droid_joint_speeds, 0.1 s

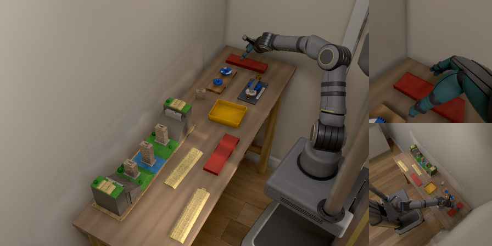R joints 65 36 47 89 110 -29 -75, 577 -305 85, 53 14 -83, 24 -97 -1, 81, tips 13 -7 104, 18 86 105, 3 86 105. Torso joints 409. Base. Camera -119 992 1095, 45 -54 -71, -78 -62 -2

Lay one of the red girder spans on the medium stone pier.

[-0.08, 0.13, -0.14, -0.04, -0.17, 0.06, 0.17, 0.00, 0.000, 0.000, 0.000, 0.000, 0.000, 0.000, 0.000, 0.000, 0.000, 0.000, 0.000, 0.000, 0.00]
